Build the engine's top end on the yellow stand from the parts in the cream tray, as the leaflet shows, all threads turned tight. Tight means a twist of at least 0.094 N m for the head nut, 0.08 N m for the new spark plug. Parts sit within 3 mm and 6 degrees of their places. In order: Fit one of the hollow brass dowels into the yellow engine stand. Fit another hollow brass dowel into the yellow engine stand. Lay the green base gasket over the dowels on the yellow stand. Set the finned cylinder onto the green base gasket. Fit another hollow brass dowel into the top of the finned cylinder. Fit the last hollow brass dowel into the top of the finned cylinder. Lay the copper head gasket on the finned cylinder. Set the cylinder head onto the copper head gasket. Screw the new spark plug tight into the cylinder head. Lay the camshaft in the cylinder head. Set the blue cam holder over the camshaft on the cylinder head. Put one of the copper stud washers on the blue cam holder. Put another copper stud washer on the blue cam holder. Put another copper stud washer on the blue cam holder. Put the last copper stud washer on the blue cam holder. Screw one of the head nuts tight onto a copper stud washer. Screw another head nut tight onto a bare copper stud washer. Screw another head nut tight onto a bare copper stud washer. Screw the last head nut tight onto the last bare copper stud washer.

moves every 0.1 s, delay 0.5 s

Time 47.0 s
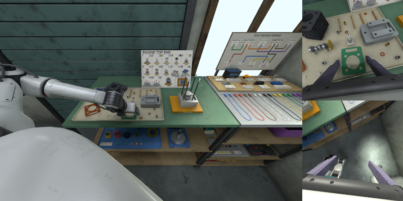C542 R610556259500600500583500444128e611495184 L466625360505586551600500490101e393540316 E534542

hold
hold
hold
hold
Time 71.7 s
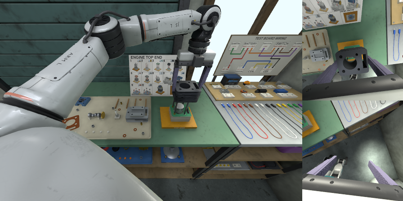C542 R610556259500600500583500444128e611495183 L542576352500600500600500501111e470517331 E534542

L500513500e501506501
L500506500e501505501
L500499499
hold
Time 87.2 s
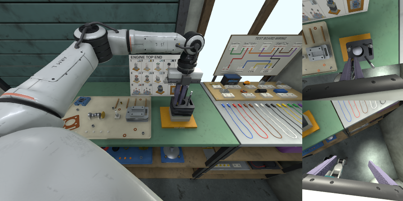C542 R610556259500600500583500444128e611495184 L533590345499600500600501498010e459520335 E534542

hold
L500501500500500500510
hold
hold
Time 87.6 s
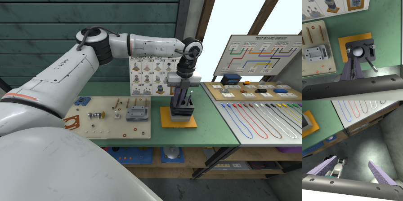C542 R610556259500600500583500444128e611495184 L533593345500600500600500498010e459522336 E534542

hold
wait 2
L500488500
L500475500
L500465500
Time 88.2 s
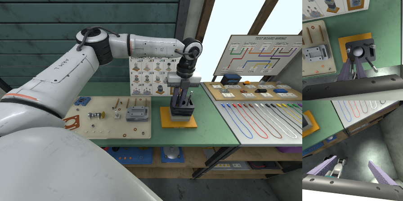C542 R610556259500600500583500444128e611495184 L533593345500600500600500498020e459522336 E534542

L500459500
L498457501
L495461501500501500503
L481478507500507500500
L467496514500512500500
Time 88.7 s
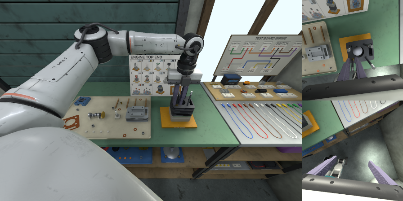C542 R610556259500600500583500444128e611495184 L533588345500600500600500499020e459520335 E534542

L458511519500515500500
L456518520500516500500
L455521520500516501500e460512501
L455521519500516501500
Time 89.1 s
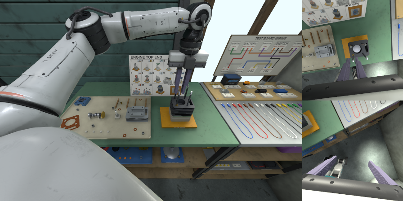C542 R610556259500600500583500444128e611495184 L532570346500600500600500498020e459513333 E534542

L456520519500515500500
L456520519500515500500
L455520520500516500500
L455521520500516501500
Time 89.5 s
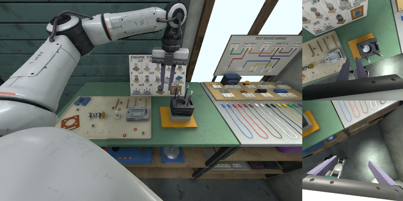C542 R610556259500600500583500444128e611495184 L516573353500600500597500477023e443516335 E534542

L455520519500516501500
L456520519500516500500
L456520520500516500500
L455521520500516500500e477507488
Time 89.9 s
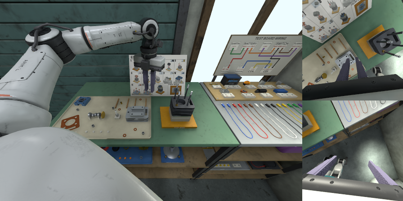C542 R610556259500600500583500444128e611495184 L496582362500600500589500454023e426523334 E534542

L455520519500515500500
L457520519501515500500
L463522516501514501500
L471524512500511501500
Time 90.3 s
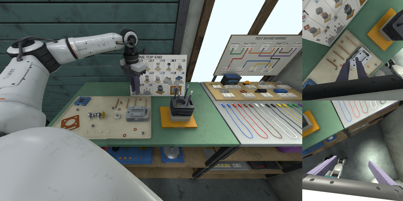C542 R610556259500600500583500444128e611495184 L476591370500600500575500434023e413529329 E534542

L483526508500507500500
L492528504
L498527501
L500523500
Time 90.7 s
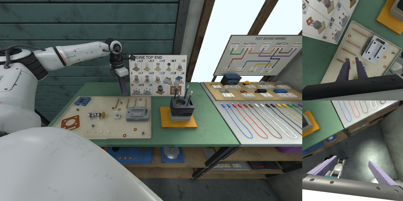C542 R610556259500600500583500444128e611495184 L456600379501600500558499418023e404533325 E534542

L501513500
hold
hold
hold
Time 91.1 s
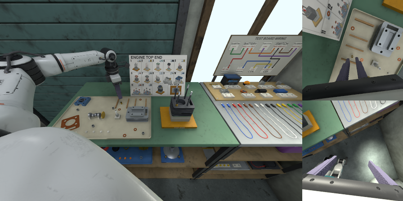C542 R610556259500600500583500444128e611495184 L447612382501600500548499412023e402536323 E534542

hold
hold
hold
L499504500500507500500
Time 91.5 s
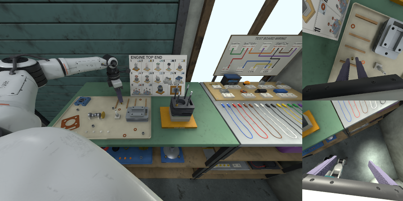C542 R610556259500600500583500444128e611495184 L447618382500600500548500412023e402538324 E534542

L499507501500514500500
L498508501500517501500
L499508500500516501500
L499511500500510500500
L499512500
L500507500
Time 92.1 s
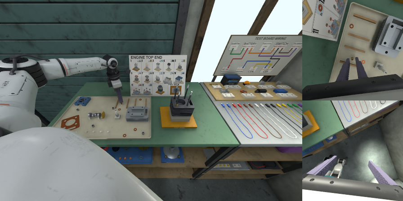C542 R610556259500600500583500444128e611495184 L447619382500600500542500409023e402538324 E534542

hold
L500500500
L500500500500500500477
hold
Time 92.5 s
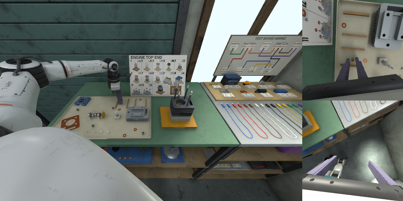C542 R610556259500600500583500444128e611495184 L447623383500600500524500403023e403539324 E534542

hold
hold
hold
hold
hold
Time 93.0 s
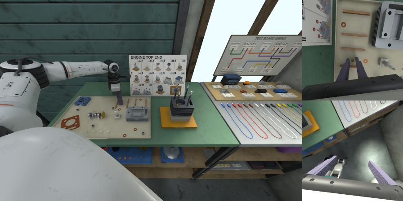C542 R610556259500600500583500444128e611495184 L447625383500600500524500403023e403540324 E534542

hold
L500488500
L501475500
L503465499
L507460497e500488499
L521463494
L535468491
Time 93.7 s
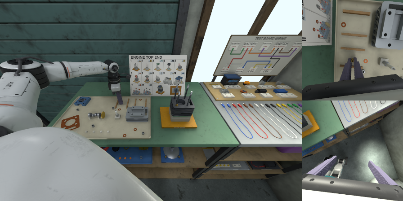C542 R610556259500600500583500444128e611495184 L447625383500600500524500403010e403540324 E534542

L544473488
L547475487500501500500
L547477487
L547477488
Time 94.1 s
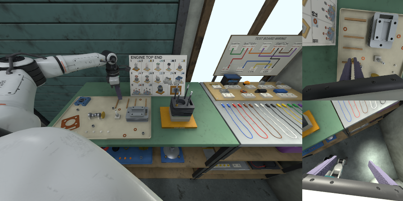C542 R610556259500600500583500444128e611495184 L448611382500600500524500403010e402536323 E534542

L547476487e530485511
L548476487e533483510
L547476487500501500500
L547477487
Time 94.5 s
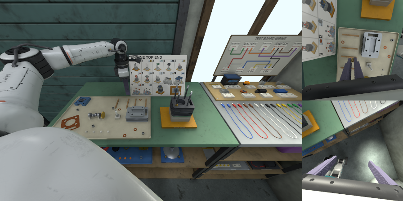C542 R610556259500600500583500444128e611495184 L466598377500600500523500403010e409532328 E534542

L547477488
L547476488
L547476487
L547477487500501499500
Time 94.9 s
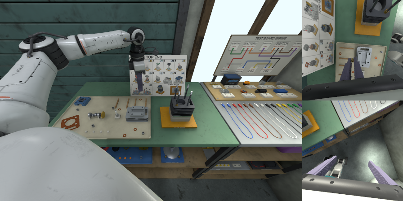C542 R610556259500600500583500444128e611495184 L487587372500600500523500403010e423526333 E534542

L545478488
L542480489
L532491492
L519502495
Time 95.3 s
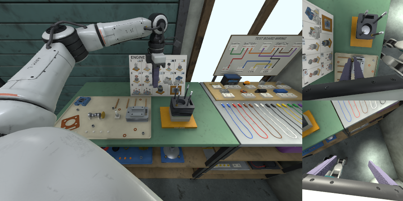C542 R610556259500600500583500444128e611495184 L508577366499600500522500403010e441520336 E534542

L508505498
hold
L500500500
hold
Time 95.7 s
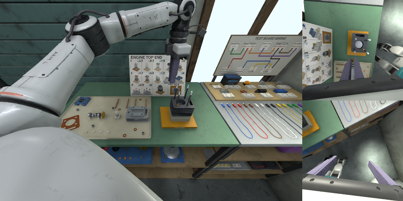C542 R610556259500600500583500444128e611495184 L528567361500600500522500402010e460515334 E534542

hold
L500503500
L499506500500501500500
L499507500
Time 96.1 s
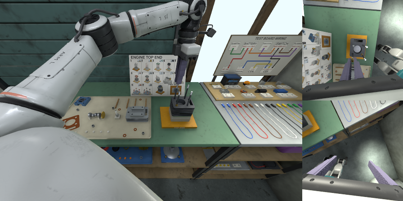C542 R610556259500600500583500444128e611495184 L533568359500600500522500402010e464515333 E534542

L500505500
L500503500
hold
hold
hold
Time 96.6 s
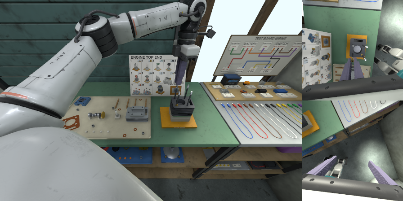C542 R610556259500600500583500444128e611495184 L533569359500600500521500402010e464516333 E534542

L500510500
L500522501e498507503
L500532501e497511504
L500535500e497514505
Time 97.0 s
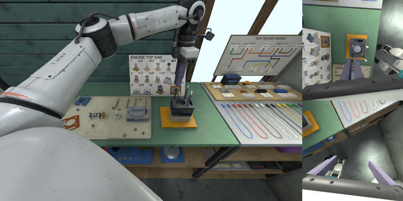C542 R610556259500600500583500444128e611495184 L533570359500600500521500402010e464516333 E534542

L500534500e496513504
L500528500e498511503
L500519500e499508502
L500511500e500507502
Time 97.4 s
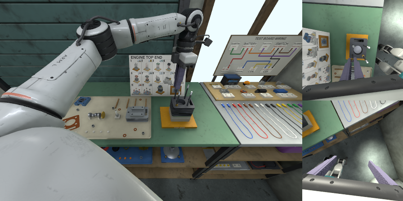C542 R610556259500600500583500444128e611495184 L533575359500600500521500402010e463518334 E534542

L500507500e500504501
L500506500
hold
L500501500
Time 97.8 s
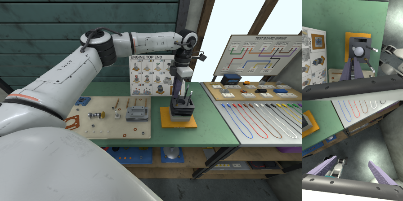C542 R610556259500600500583500444128e611495184 L533590359500600500521500402010e462523336 E534542

hold
hold
L500501500500500500510
hold
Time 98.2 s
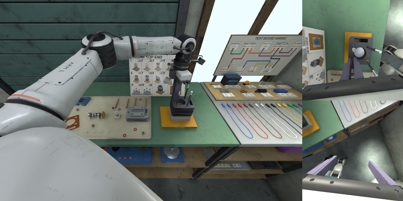C542 R610556259500600500583500444128e611495184 L533593360500600500521500402010e461525336 E534542

hold
hold
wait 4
L500488500
L500475500
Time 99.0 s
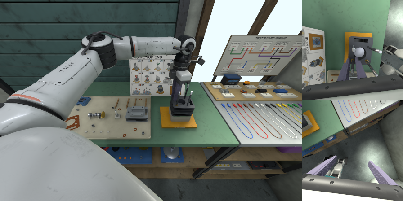C542 R610556259500600500583500444128e611495184 L533593359500600500521500402020e461525336 E534542

L500464500
L500460500
L499457500
L494460499500501501540
L477476496499505501540
L460494495499510500540
